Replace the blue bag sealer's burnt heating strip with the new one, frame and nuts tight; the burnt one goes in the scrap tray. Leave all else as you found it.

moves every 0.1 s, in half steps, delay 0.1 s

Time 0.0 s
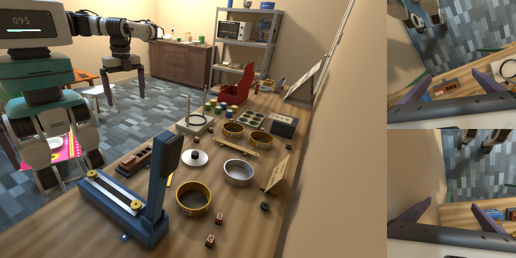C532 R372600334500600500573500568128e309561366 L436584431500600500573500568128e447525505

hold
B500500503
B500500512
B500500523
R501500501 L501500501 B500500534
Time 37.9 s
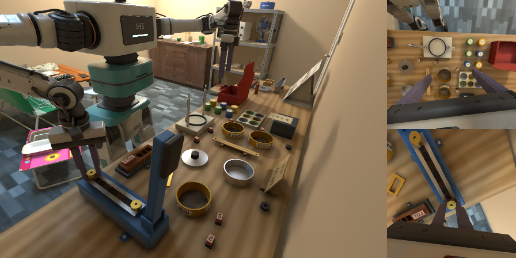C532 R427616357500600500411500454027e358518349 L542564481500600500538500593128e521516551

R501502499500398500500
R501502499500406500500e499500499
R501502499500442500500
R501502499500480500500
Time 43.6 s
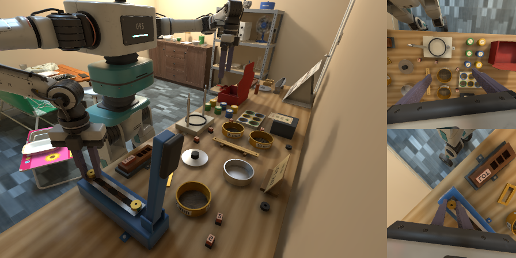C532 R427616357500600500598500520028e356523350 L542564481500600500538500593128e522516551

R500500500500398500500e501496499
R500500500500398500500
R500500500500400500500
R499500499500400500500
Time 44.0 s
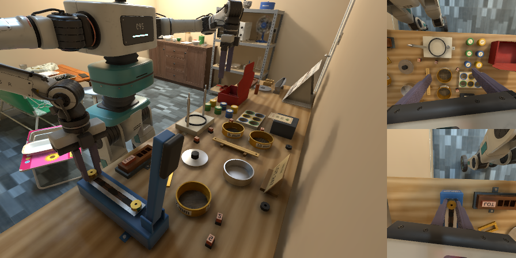C532 R427616357500600500556500583028e357521350 L542564481500600500538500593128e522516551

R499500499500400500500e499498499
R499500499499400499500
R499500499499400499500
R499500499499400501500
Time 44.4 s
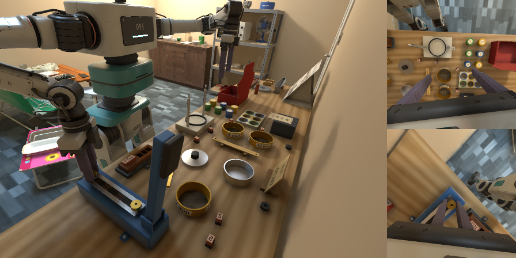C532 R427616357501600500482500598028e357520349 L542564481500600500538500593128e522517551

R499500499499400501500e501500496
R499500499500398500500
R500502497500398500500
R500502497499400499500
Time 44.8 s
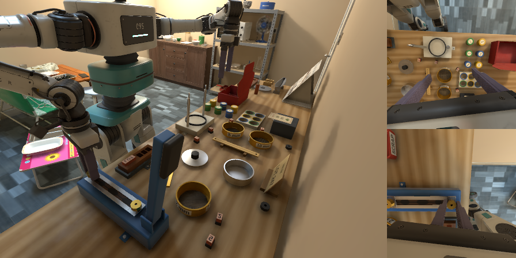C532 R427616357500600501418500558027e358519349 L542564481500600500538500593128e522516551

R500502497499400499500e496498501
R500502497499400499500
R500502497499400499500
R500502497499400499500
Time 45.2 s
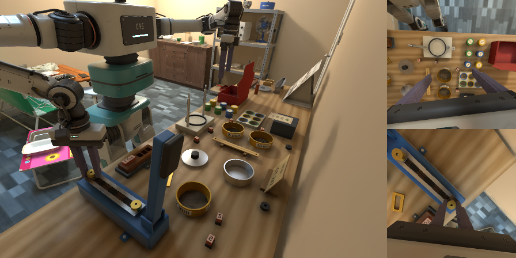C532 R427616357500600500401500485027e358518349 L542564481500600500538500593128e521516551

R500502497500400500500e501500499
R500500497500406500500
R500498497499442499500
R501494499499480499500
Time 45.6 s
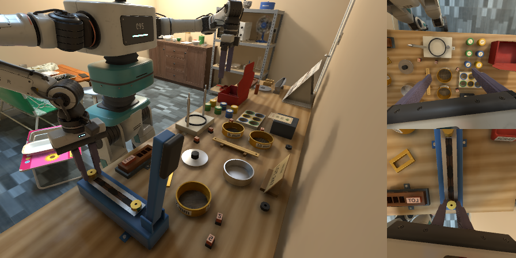C532 R427616357500600501435501424027e359517349 L542564481500600500538500593128e521516551

hold
hold
hold
R500488500
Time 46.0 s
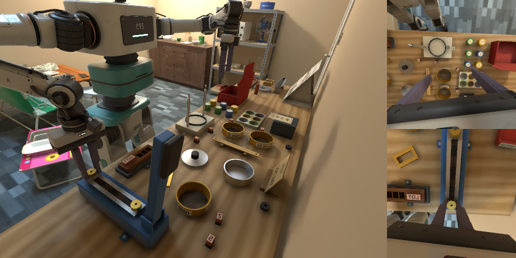C532 R427615357501600500438501422027e358517349 L542564481500600500538500593128e522516551

R501476499
R511474500500506500500
R520478503501516501500
R534486503501534501500
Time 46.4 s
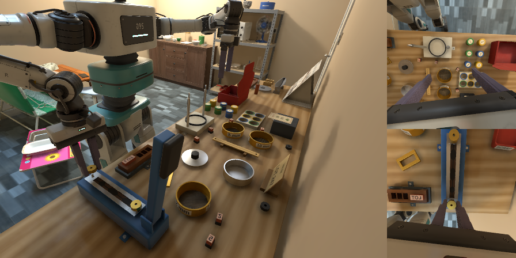C532 R428610357501600500435501424027e357517349 L542564481500600500538500593128e522516551

R545494503500552500500
R564498505500570500500
R579500503500584500500
R579502503500584500500
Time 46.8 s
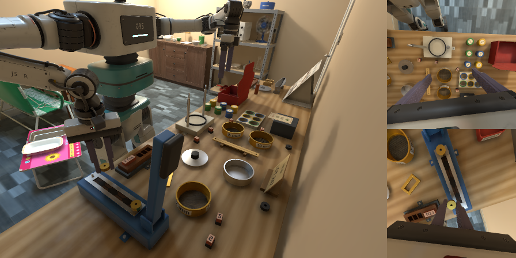C532 R440609358500600500408500460027e367520343 L542564481500600500538500593128e522516551

R569504505500580500500
R555510505500574500500
R544522504499570499500
R527538502499566499500
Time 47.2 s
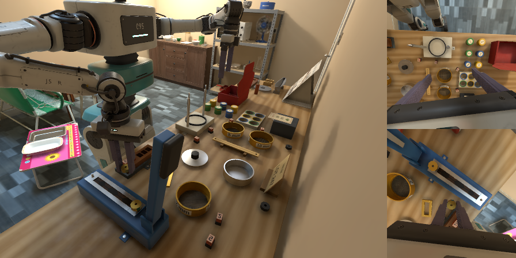C532 R455611359500600500402500519027e384523337 L542564481500600500538500593128e522516551

R511548500500558500500e527506496
R503548500500540500500
R501544499499520499500
R499550501
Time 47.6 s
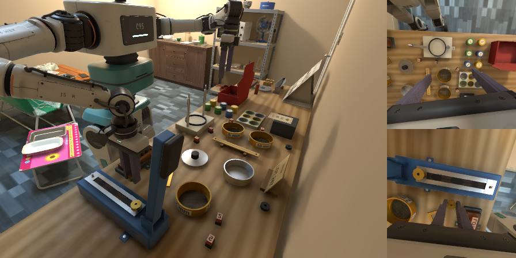C532 R457621359500600500415500553027e391526335 L542564481500600500538500593128e522516551

R499556501
R500546500
R500532500
R499516499
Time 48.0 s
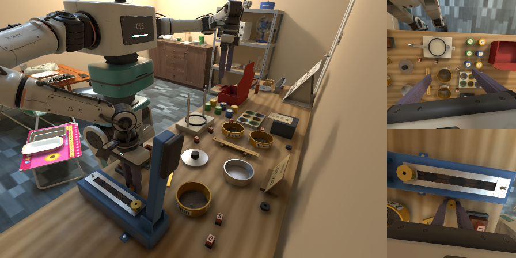C532 R457632359500600499416500554027e395529335 L542564481500600500538500593128e521516551

hold
hold
R500500500501500501519
hold
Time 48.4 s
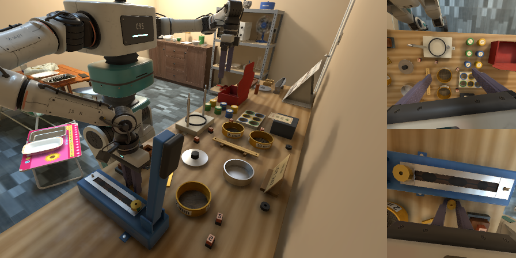C532 R457633359500600499416500554027e396530335 L542564481500600500538500593128e521516551

hold
hold
hold
hold
R500488500
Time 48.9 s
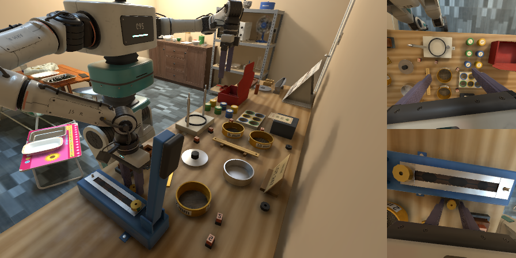C532 R457633359500600500416500554046e396530335 L542564481500600500538500593128e521516551

R500464500
R500438500
R501418499
R501422493500510500500
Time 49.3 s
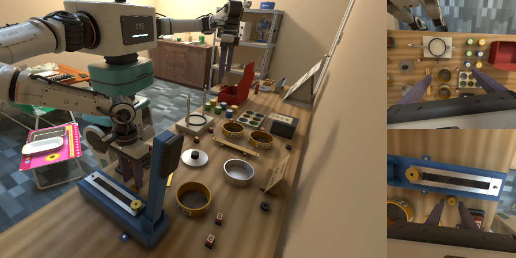C532 R457623359500600500416500554046e393527335 L542564481500600500538500593128e522516551

R506440483500524500500
R509460477500544500500
R509478477499564499500
R506492480499574499500
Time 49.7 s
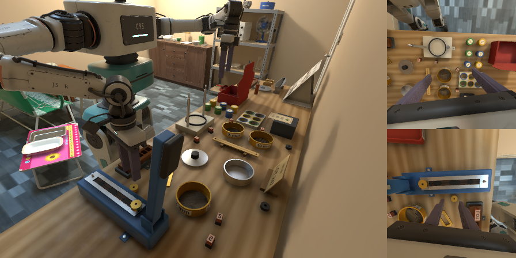C532 R459611355500600500433501574046e388524336 L542564481500600500538500593128e521516551

R507496479500576497500
R509496475500580497500
R511498472500586497500
R511500469500590497500
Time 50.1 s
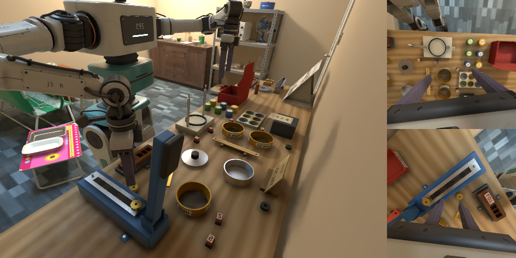C532 R460610350502600498487502599046e388524336 L542564481500600500538500593128e522516551

R513498468501592496500
R512498466501594496500e504494499
R512500466501596496500
R514498466501596496500
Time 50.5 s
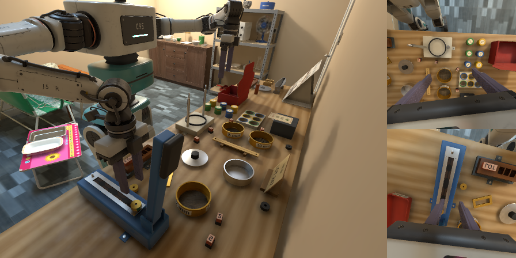C532 R463610342503600498556500583046e388524336 L542564481500600500538500593128e522516551

R512500466504594496500
R510500470504586496500
R509500477501574496500
R507500482500564497500
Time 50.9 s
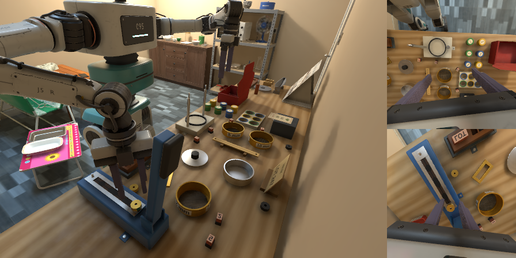C532 R466609335505600498596496529046e389524336 L542564481500600500538500593128e522516551

R506500486501560496500
R506508486501550496500
R507520482501536499500
R506526483501522499500
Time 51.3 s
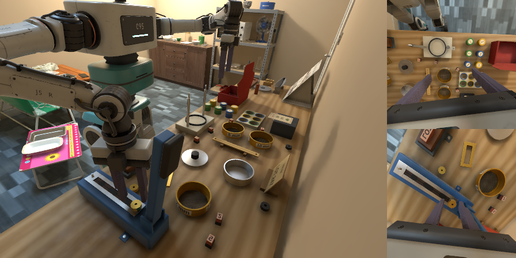C532 R467611332506600496599494487046e390524336 L542564481500600500538500593128e522516551

R504528490
R500520497
R500510500
hold
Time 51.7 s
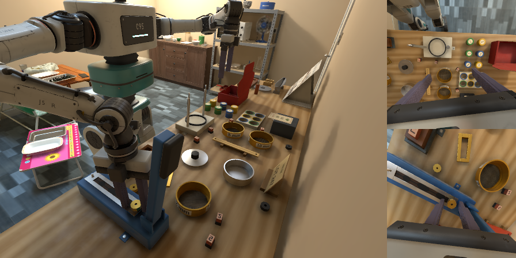C532 R468616330506600497598493481046e392526335 L542564481500600500538500593128e522516551

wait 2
R501498501500500500471
hold
R500500500
hold
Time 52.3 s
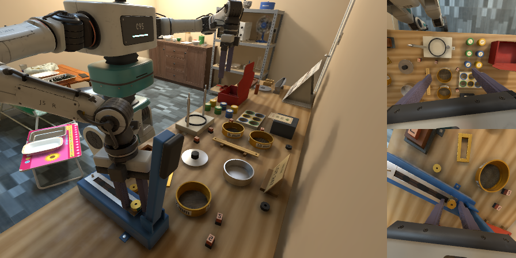C532 R468616330506600496598493481036e392526335 L542564481500600500538500593128e522516551

hold
hold
R500500500499478501500
R500500500494436503500e504492499
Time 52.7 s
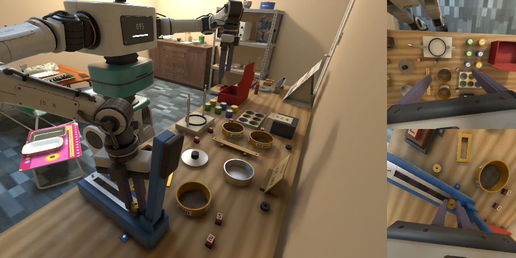C532 R468616330506600497598494483026e392526335 L542564481500600500538500593128e522516551

R500500500494408503500
R500500500494400503500
R500500500494398503500
R499500499493398504500
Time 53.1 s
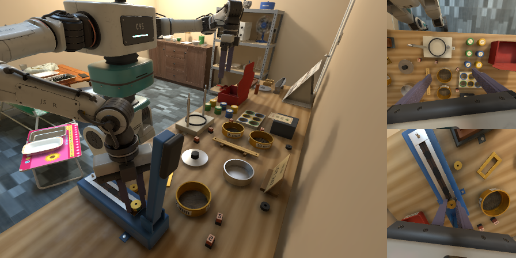C532 R468616330506600497587497550026e393525335 L542564481500600500538500593128e522516551

R499500499493400504500
R499500499493400504500
R499500499491400506500
R499502499490398504500
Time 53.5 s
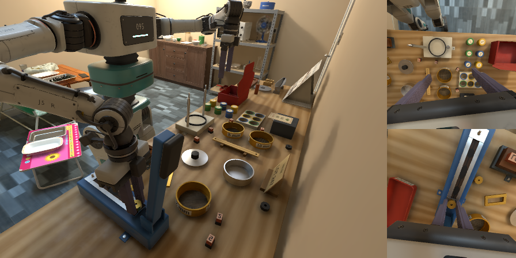C532 R468616330507600498527501596026e392525335 L542564481500600500538500593128e522516551

R499502499490398504500e503494500
R499502499490400504500
R499500499490400504500
R499500499490398504500
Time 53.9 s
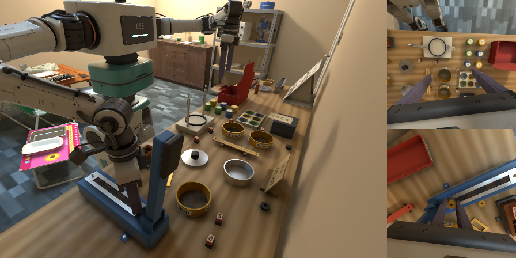C532 R468616330506600498452505588026e393525335 L542564481500600500538500593128e522516551

R499500499490398501500
R499500499490398501500
R500502497491400503500
R500502497491400503500
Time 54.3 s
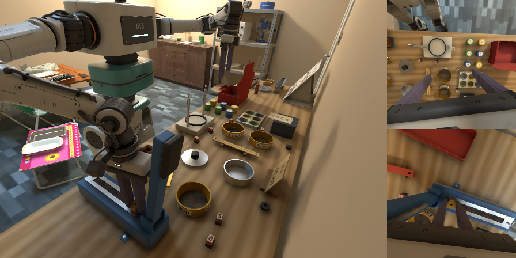C532 R468616330505600497404506528026e393525335 L542564481500600500538500593128e521516551

R500502497494422500500
R499502499497462500500
hold
R499502499499500499500
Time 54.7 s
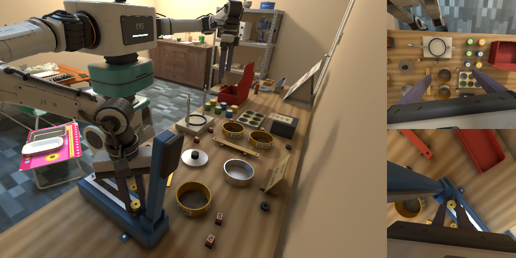C532 R468616330505600497402505483026e393525335 L542564481500600500538500593128e521516551

hold
R500502497499502499511
hold
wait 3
R501500501
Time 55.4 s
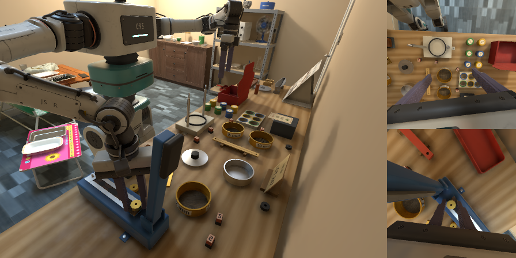C532 R468616330505600496401505484037e393525335 L542564481500600500538500593128e521516551

R501498501501524499500
R501498501504568496500e500492500
R500500500507598496500
R501500499507606496500
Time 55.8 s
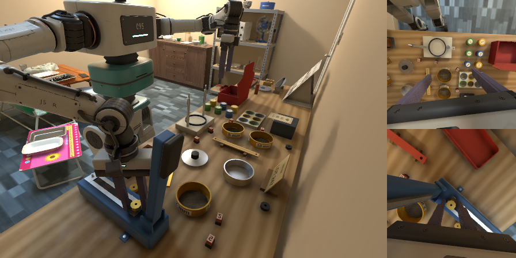C532 R468616330506600496401506508037e393525335 L542564481500600500538500593128e521516551

R500500500506608497500
R500500500506608497500
R501500501507608496500
R500500500507608496500
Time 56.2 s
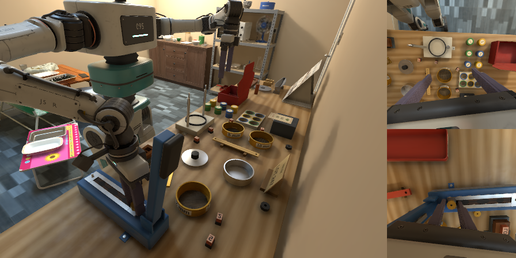C532 R468616330506600496439507579037e393525335 L542564481500600500538500593128e522516551

R500500500507608496500
R500500500506608497500
R500500500506608497500e503494500
R500500500507608496500
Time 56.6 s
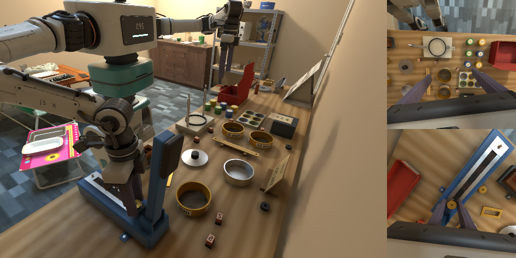C532 R468616330506600496517503598037e392526335 L542564481500600500538500593128e522516551

R500498500506608494500
R500500500506608497500
R500500500507608496500
R500500500507608496500
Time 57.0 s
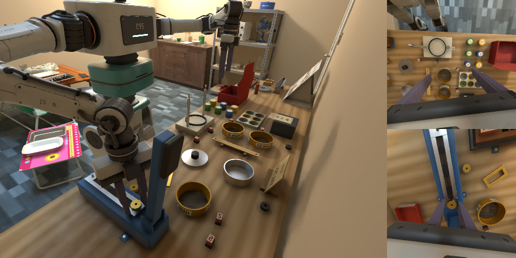C532 R468616330506600496584497554037e393525335 L542564481500600500538500593128e522516551

R500500500507608496500
R501500501507608496500
R499502501507608496500e500496500
R500500500506606497500
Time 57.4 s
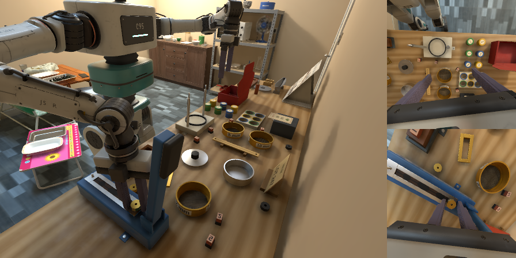C532 R468616330506600497596494474037e392526335 L542564481500600500538500593128e521516551

R500498500506606497500
R500500500506608494500
R500500500504584496500
R500500500501540499500
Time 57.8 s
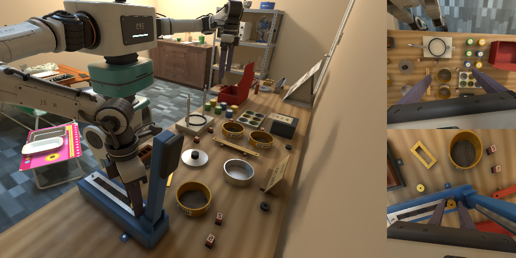C532 R468616330506600496546494411037e392526335 L542564481500600500538500593128e521516551

R500500500
hold
hold
R500500500500498500486
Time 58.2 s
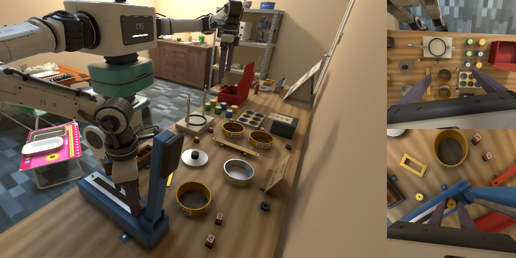C532 R468616330506600496529494405037e392526335 L542564481500600500538500593128e522516551

hold
hold
hold
hold
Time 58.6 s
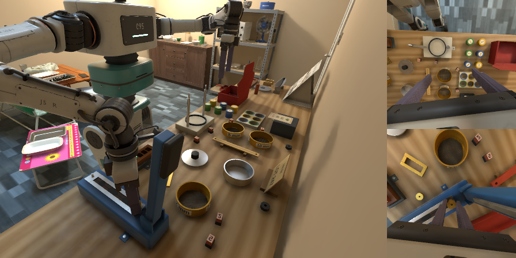C532 R468616330506600496530494405028e392526335 L542564481500600500538500593128e521516551

hold
R500500500499476501500
R500500500497432503500
R500500500494402503500
R500500500493394504500e501492499
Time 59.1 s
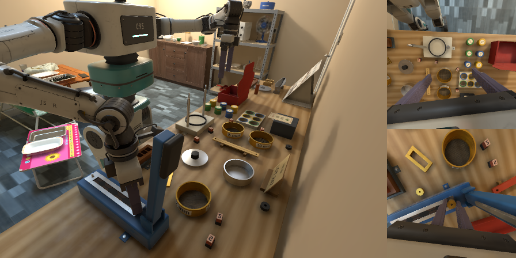C532 R468616330506600497552494415028e392526335 L542564481500600500538500593128e522516551

R500500500493392504500
R500500500494392503500
R500500500494392503500
R500502500493392504500
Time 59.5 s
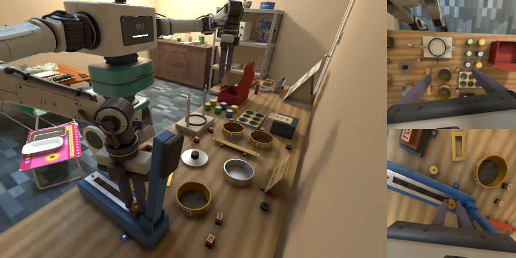C532 R468616330506600497598494481027e393525335 L542564481500600500538500593128e522517551

R499502499493392504500
R499502499493392504500
R499500499493392504500
R499500499493392504500
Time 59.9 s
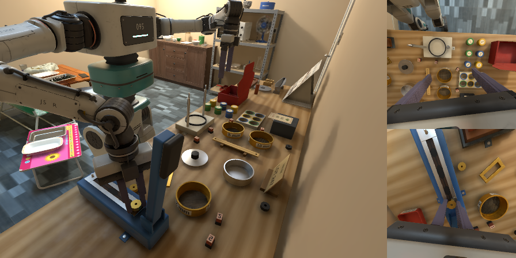C532 R468616330506600496580497559027e392526335 L542564481500600500538500593128e522517551

R499502499493392504500e506494500
R499502499491392506500
R499500499491392506500
R499500499491392506500
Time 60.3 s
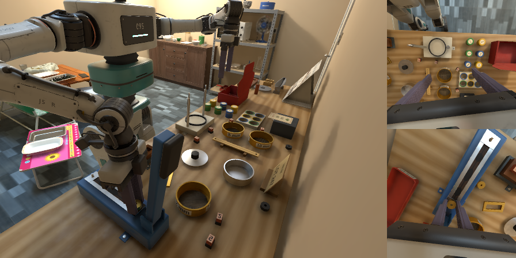C532 R468616330506600497510503599027e392525335 L542564481500600500538500593128e522516551

R499500499491392503500
R499500499491392503500
R499500499491392503500
R499500499491392503500
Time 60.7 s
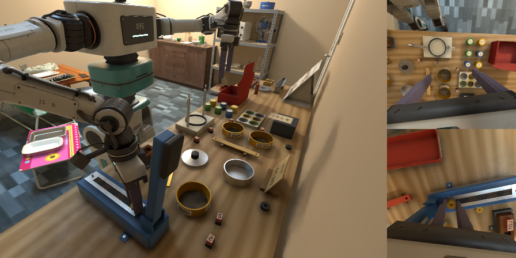C532 R468616330506600497434507574027e392525335 L542564481500600500538500593128e521516551

R500500500493392504500
R500500500493392504500e504494499
R500500500494416503500
R499500499496460501500
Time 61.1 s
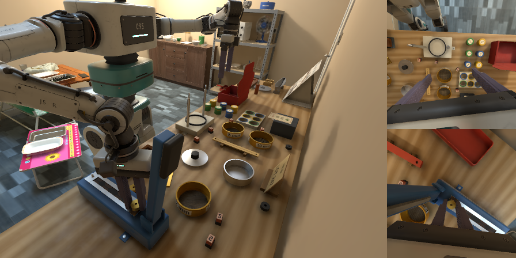C532 R468616330506600497400506501027e393525335 L542565481500600500538500593128e521516551

hold
hold
R500500500500502500510
hold
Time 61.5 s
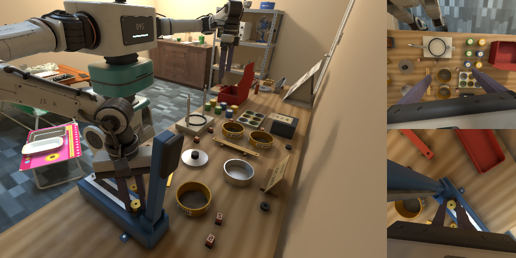C532 R468616330506600496402505483027e393525335 L542564481500600500538500593128e522516551

hold
hold
R500500500501508499500
R500500500503546497500
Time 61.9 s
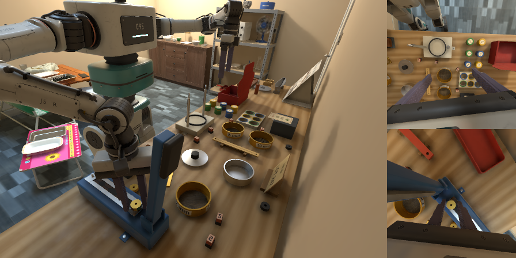C532 R468616330506600496401505485037e393525335 L542564481500600500538500593128e522516551

R501500499504586496500
R500500500507604496500
R500500500507608496500
R500500500506608497500
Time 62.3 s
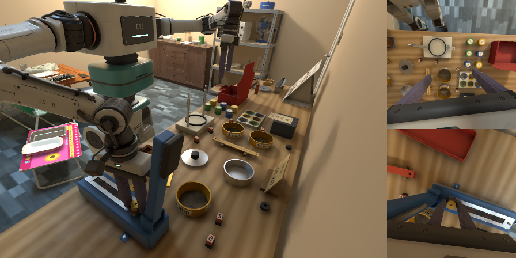C532 R468616330506600496412507547037e392525335 L542564481500600500538500593128e522516551

R501500501506608497500
R501500501507608496500e503494500
R500500500507608496500
R500500500507608496500
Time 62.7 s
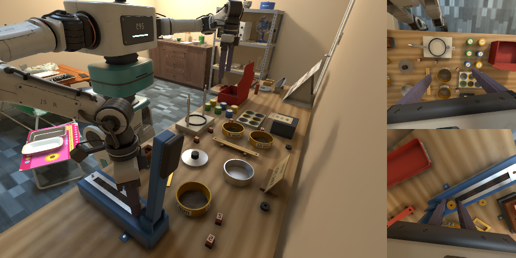C532 R468616330506600496476505597037e393525335 L542564481500600500538500593128e522516551

R497502500507606496500
R499500499506606497500
R500500500506608497500
R501500501507608496500
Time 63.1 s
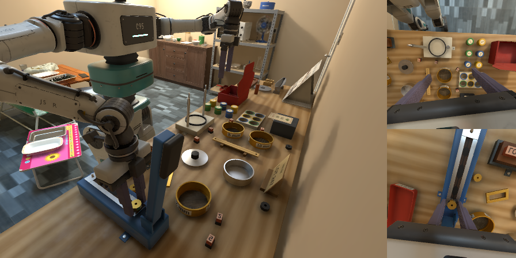C532 R468616330505600496555500584037e393525335 L542564481500600500538500593128e522516551

R500500500506608494500
R500500500506608494500
R500500500507608496500e503494500
R500500500507608496500
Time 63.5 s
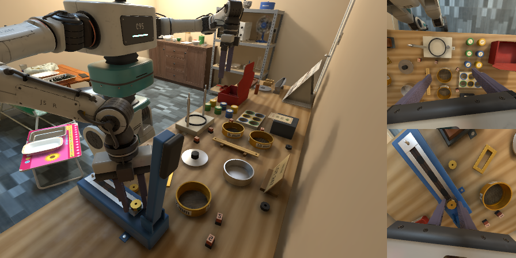C532 R468616330506600496599495515037e392526335 L542564481500600500538500593128e521516551

R500498500507608496500
R500500500507608496500
R500500500507608496500
R500500500507608496500
